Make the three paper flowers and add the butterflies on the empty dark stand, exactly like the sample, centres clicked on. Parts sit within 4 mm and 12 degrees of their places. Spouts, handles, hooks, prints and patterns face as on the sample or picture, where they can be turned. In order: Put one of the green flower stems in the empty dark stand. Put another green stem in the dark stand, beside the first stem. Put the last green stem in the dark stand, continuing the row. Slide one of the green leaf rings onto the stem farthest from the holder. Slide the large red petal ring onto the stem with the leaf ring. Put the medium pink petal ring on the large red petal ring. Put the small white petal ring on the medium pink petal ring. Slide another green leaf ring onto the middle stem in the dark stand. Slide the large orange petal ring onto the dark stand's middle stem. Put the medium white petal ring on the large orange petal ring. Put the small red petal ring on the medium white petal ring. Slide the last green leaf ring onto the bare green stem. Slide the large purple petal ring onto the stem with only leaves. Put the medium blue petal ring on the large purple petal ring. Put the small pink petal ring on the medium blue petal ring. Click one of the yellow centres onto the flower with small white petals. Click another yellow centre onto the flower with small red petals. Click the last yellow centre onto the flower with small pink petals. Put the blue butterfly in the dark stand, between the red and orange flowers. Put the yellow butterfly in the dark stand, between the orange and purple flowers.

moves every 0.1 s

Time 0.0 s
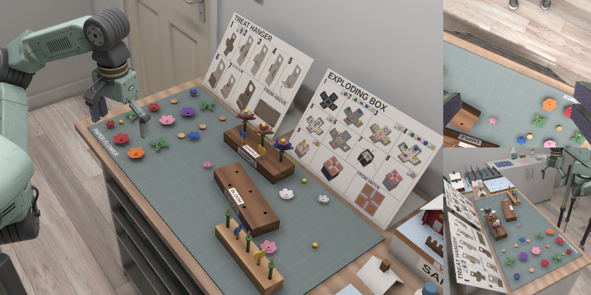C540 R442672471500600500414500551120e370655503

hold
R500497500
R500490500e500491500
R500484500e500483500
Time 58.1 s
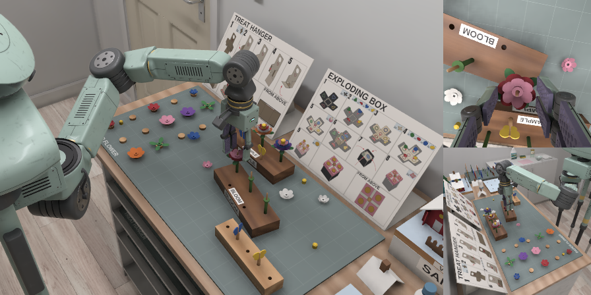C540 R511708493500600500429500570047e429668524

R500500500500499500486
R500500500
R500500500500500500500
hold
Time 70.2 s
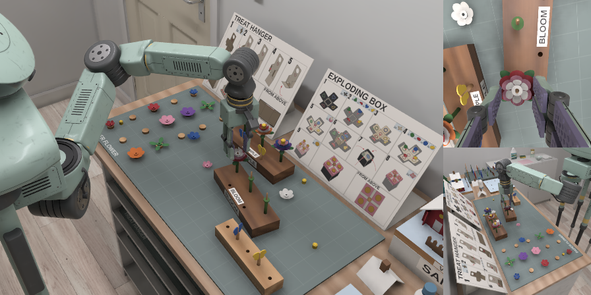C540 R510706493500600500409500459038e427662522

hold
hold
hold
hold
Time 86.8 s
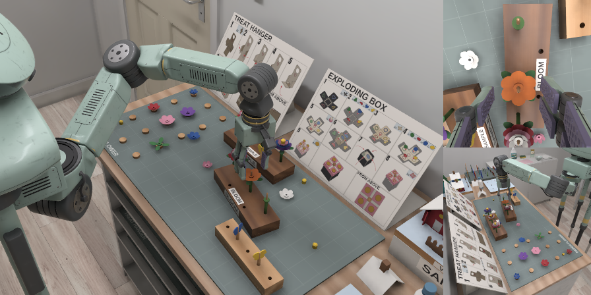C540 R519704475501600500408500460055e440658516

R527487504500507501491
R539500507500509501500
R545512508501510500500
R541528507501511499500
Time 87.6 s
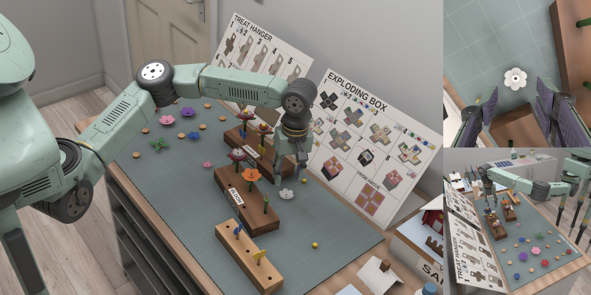C540 R543720479499600500401499485046e460670511

R501521501501505499500
R500510500
hold
hold
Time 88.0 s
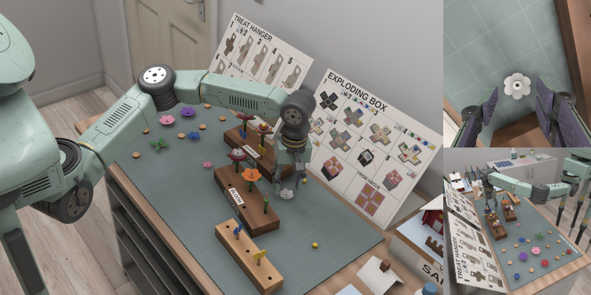C540 R544725479500600501401500490046e460672511

hold
R500506500
R500512500
R500514500499500500500
R500510500499500500486
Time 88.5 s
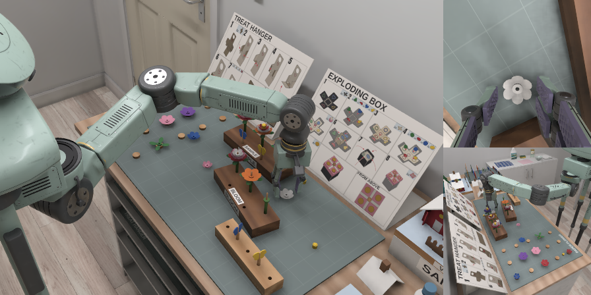C540 R544729479500600500401500490046e460674512

R500505500
R500502500
R500501500
hold
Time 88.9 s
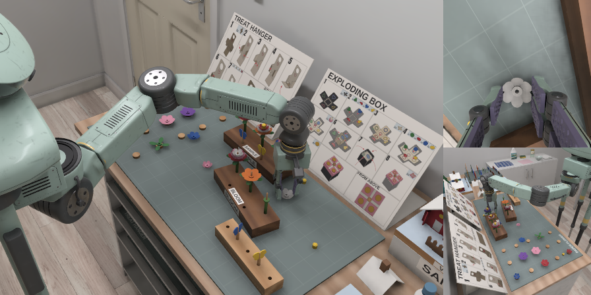C540 R544730479500600500401500490034e460675512

hold
R500500500
R500492500500498500500
R499481500500497500500
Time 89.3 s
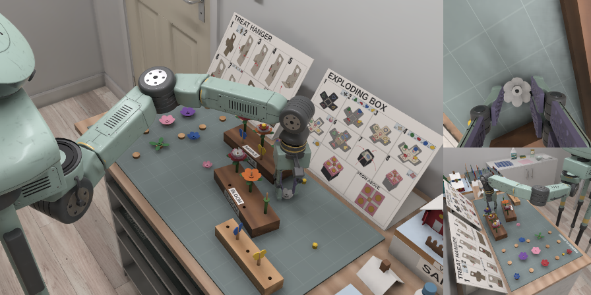C540 R544729479500600500401500489032e460674512

R496466499500494500500
R492455499500491500500
R485452497500490500500
R477453496500490501500
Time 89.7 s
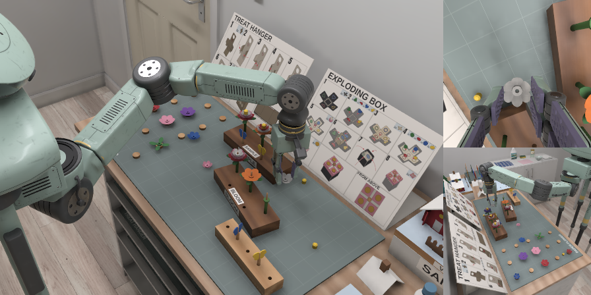C540 R540713478501600500403501478032e457665511

R468461495500490501500
R462470493500490500500
R460482493500491500500
R464491494500492501500
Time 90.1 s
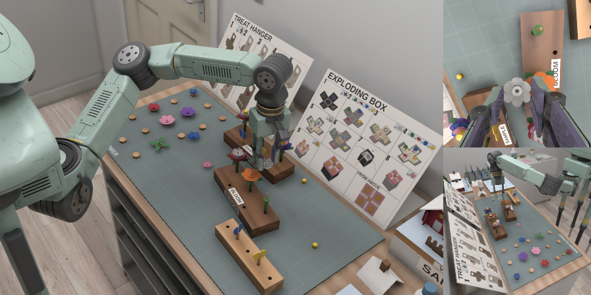C540 R525699475501600500407501464032e445657514

R477502496500495501500
R488509498499496501500
R496509499
R499504500
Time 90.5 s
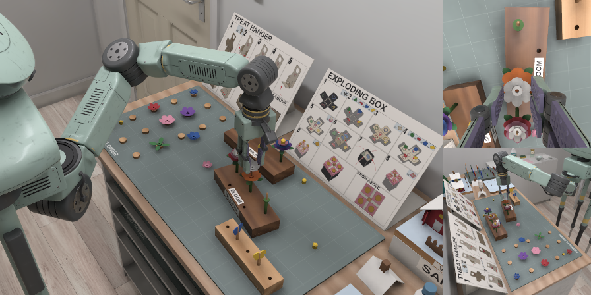C540 R519701474500600500409500458032e440657516

hold
hold
R500503500
R500506499
R500508500
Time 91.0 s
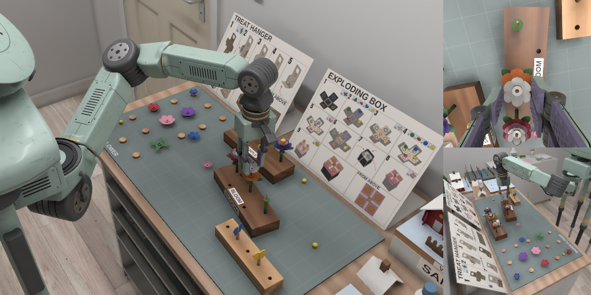C540 R519702474500600500409500459032e440657516

R500509500
R499509500
R499509500501500500514
R500506500
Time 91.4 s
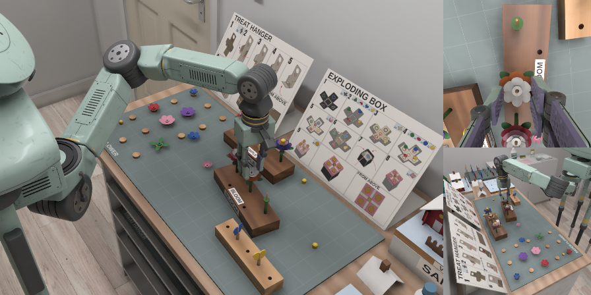C540 R519706474500600500409500458033e440659517

R500503500
hold
hold
hold
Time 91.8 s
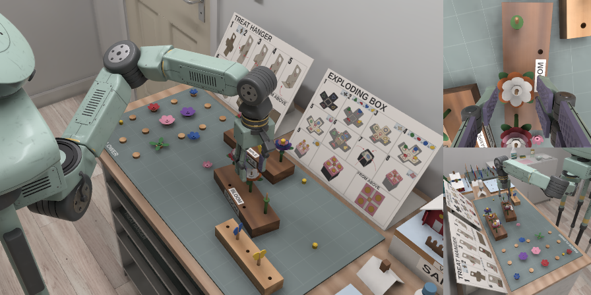C540 R519707474500600501409500458047e440659517

hold
hold
hold
R498493502500501500500
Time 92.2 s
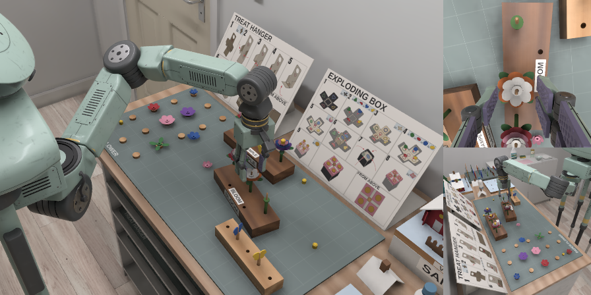C540 R519707474500600500409500459047e440659517

R494486505500503500500
R481486515500505500500
R467492524499507500500
R458497531499509500500
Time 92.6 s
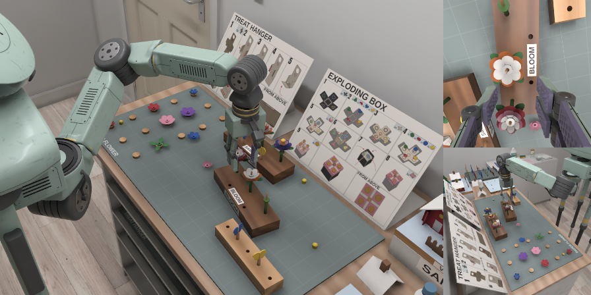C540 R511702480501600500406501465047e432659520

R455501534500510501492
R453504535500511501500
R453505535500511501500
R454506534500510501500e447516506
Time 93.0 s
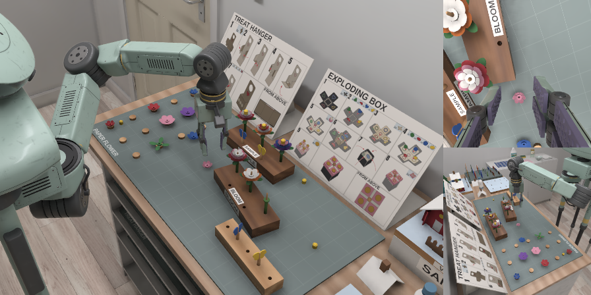C540 R492703494501600500402501479039e410666525

R454508534500510501500e443503497
R454508534500510501500e442502493
R454508535501511501500e443499488
R454508535500511500500e446502485
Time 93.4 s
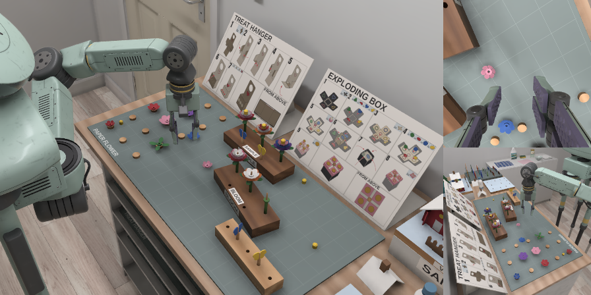C540 R472706508500600500400500494039e386668523

R455508533500510500500e449500481
R454509534500510501500e452503480
R454510535501510501500e454499476
R454510535501510501500e460505478
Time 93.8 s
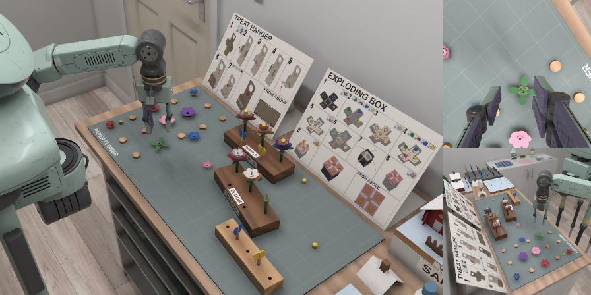C540 R453710522501600500400501509039e365669514

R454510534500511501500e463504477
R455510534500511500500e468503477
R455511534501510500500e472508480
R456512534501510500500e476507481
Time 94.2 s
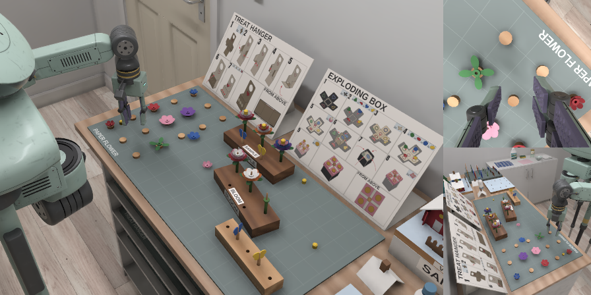C540 R434714536501600500403501524039e351671505

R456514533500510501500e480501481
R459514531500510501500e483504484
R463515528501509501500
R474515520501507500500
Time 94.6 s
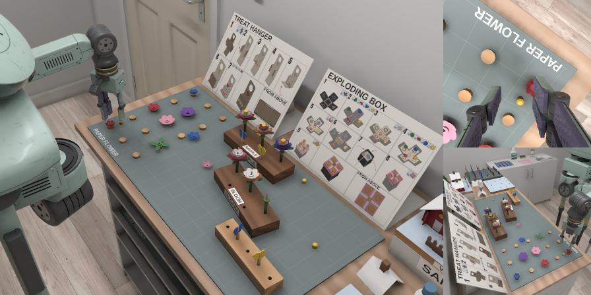C540 R417720549500600500407500537039e344674498

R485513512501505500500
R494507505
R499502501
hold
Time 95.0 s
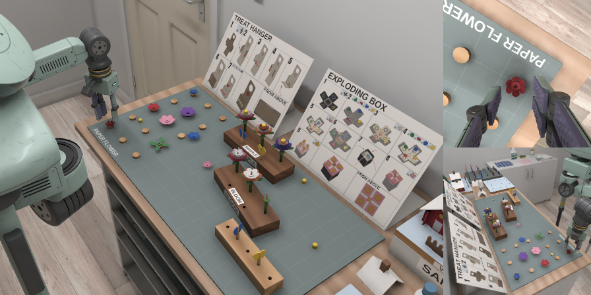C540 R412724552500600500409500541039e342677497

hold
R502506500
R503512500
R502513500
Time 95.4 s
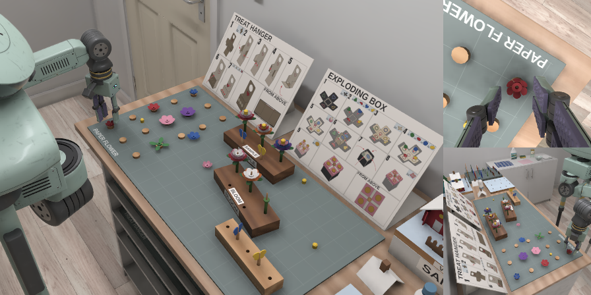C540 R413726552500600500409500541039e342678498

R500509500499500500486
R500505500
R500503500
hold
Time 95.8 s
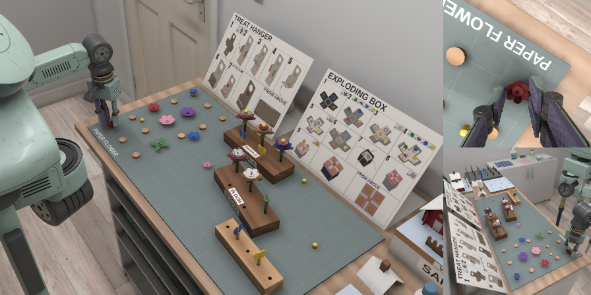C540 R413729552500600500409500541026e342680498

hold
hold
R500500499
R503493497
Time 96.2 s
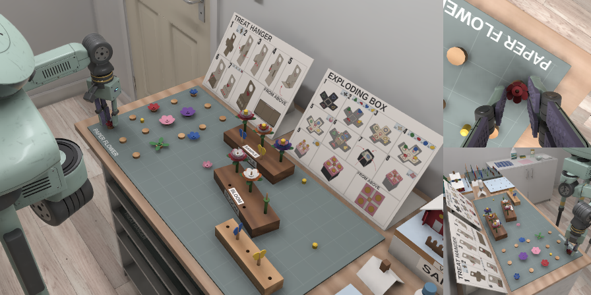C540 R413729552500600500409500541025e342680498

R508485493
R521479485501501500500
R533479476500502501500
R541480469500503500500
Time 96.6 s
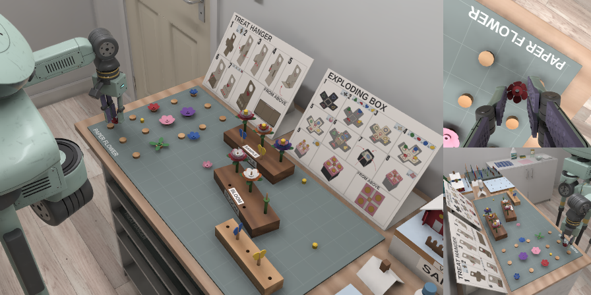C540 R421721546500600500409500542025e345675500

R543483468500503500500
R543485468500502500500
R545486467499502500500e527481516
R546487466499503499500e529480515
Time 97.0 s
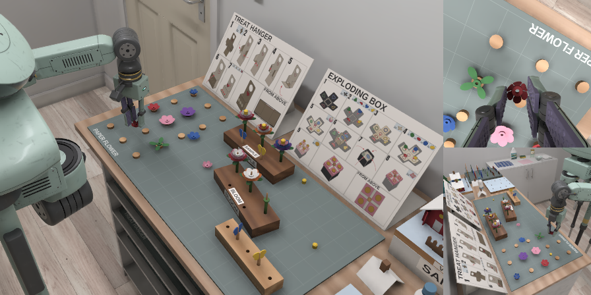C540 R439714533499600500411499546025e355668506

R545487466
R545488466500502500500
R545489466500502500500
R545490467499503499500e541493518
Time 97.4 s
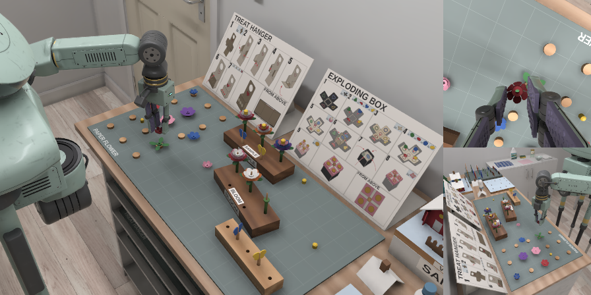C540 R459709519499600501413499548025e370660513

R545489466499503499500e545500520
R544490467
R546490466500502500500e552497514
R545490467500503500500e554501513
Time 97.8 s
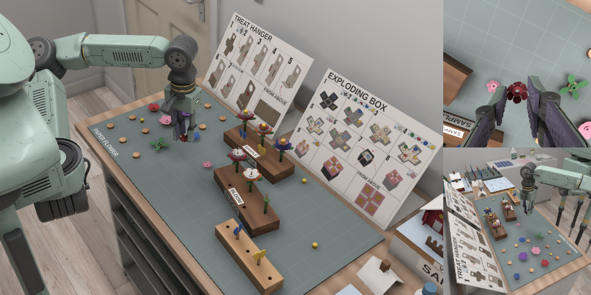C540 R477705505499600500414499551025e390658520

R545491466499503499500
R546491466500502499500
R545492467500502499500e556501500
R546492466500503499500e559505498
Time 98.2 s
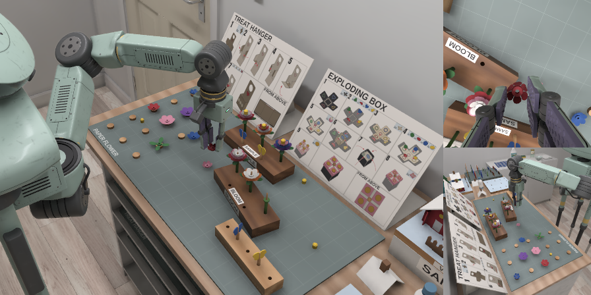C540 R496701491500600500416499554025e413656521

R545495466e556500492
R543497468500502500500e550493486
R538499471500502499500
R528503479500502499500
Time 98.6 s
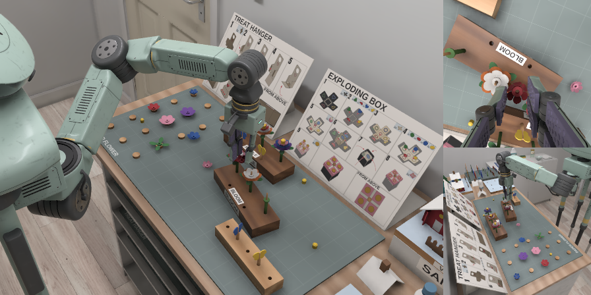C540 R514700477499600500418499557025e435656517

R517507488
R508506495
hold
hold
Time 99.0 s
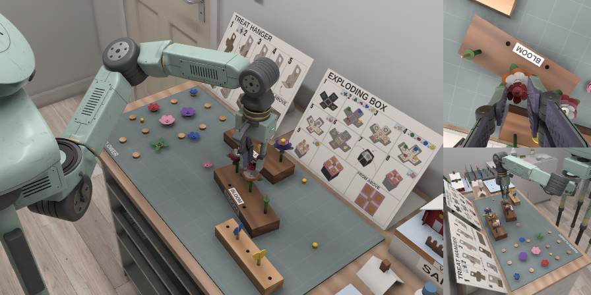C540 R519701474500600500419500558025e440656515

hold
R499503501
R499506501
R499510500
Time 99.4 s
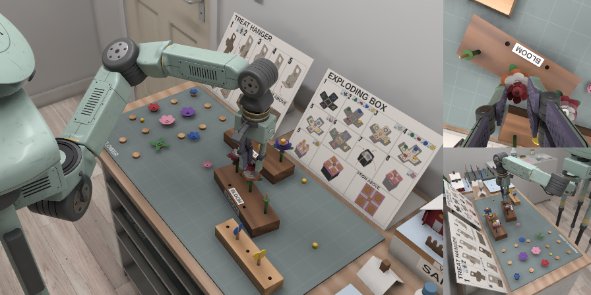C540 R519703474500600500419500558025e440657516

R499511500500500500514
R499508500
R500504500
hold
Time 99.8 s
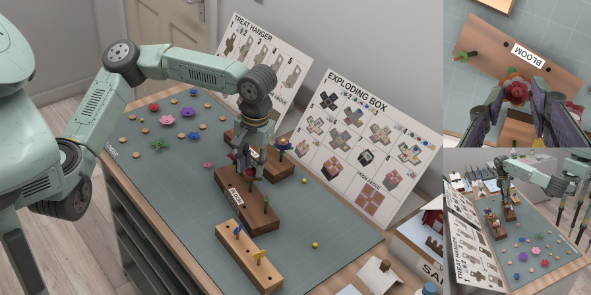C540 R519706474500600500419500558037e440658516

hold
hold
hold
hold
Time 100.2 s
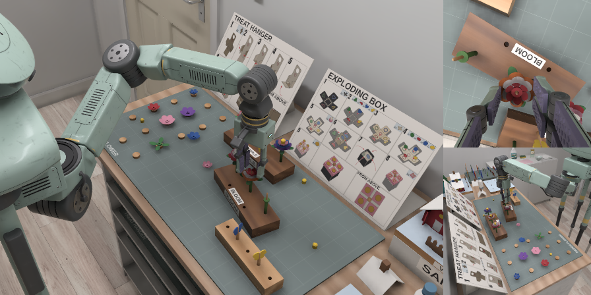C540 R519706474500600500419500558039e440658517

hold
hold
hold
hold
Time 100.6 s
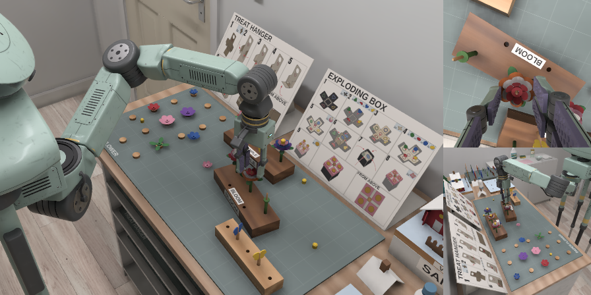C540 R519706474500600500419500558039e440658516

R498492502500499500500
R495486504500496500500
R485485513500491500500e486503507
R475490522500486500500e475509513
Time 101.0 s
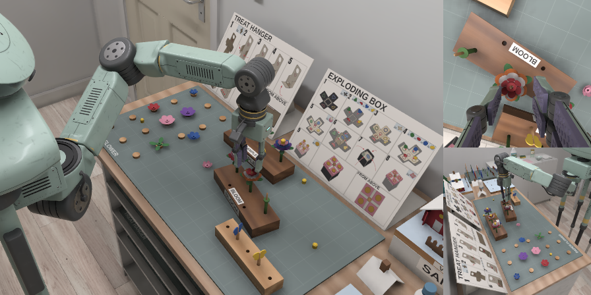C540 R516702476500600500415500553039e437657517

R468497529500483500500
R464501531500482500487
R463504531500482500500
R464506531500482501500
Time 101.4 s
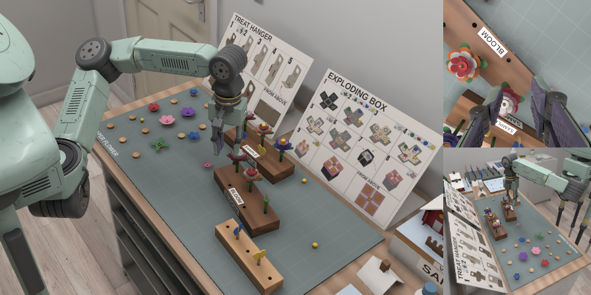C540 R502701489501600500405501530031e419660522

R464507532500482501500
R464507532500482501500
R464508531500482501500
R464510531500482501500
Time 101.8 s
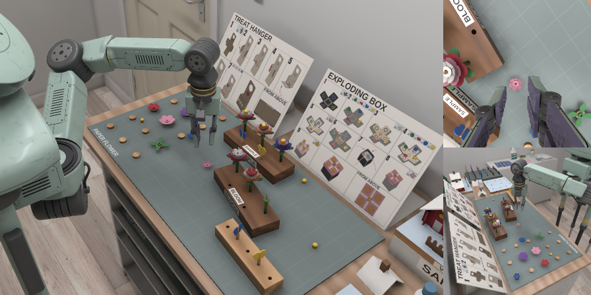C540 R486704502500600500400500504026e401662524

R464511531500481500500
R465511530500482500500
R466512530500482501500e461504491
R465514530500482501500
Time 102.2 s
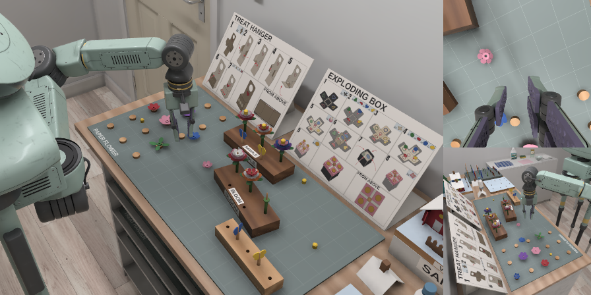C540 R471709514501600500403500477026e383666521

R466516529500482501500
R467519529500482500500
R471524525500483500500
R476527521501484500500
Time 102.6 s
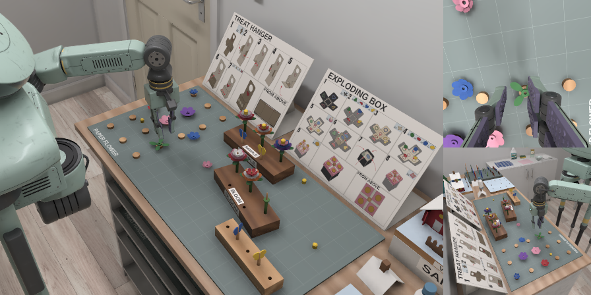C540 R458717526501600499412500453026e369670517

R485524513501487501500
R493517506500492501500
R498509502500496500500
hold
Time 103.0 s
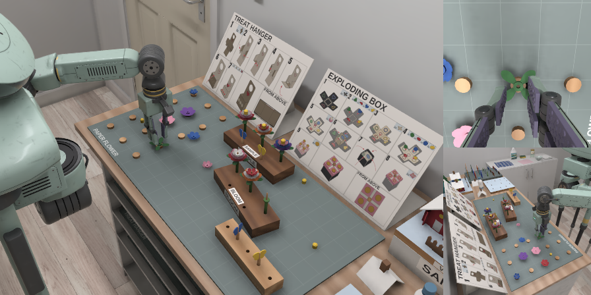C540 R454725530500600500419500442026e365673515

hold
hold
R500506499
R500512499
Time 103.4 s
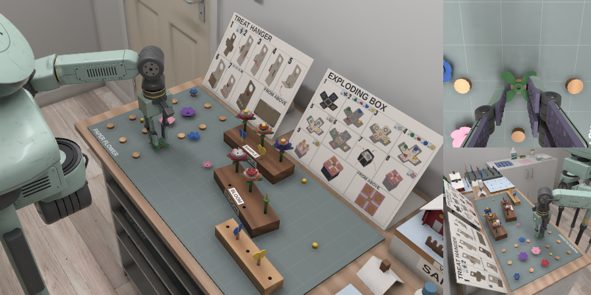C540 R454727529500600500419500442026e364674515

R500513499
R499509500500499501484
R499505500
R500503500500500500500
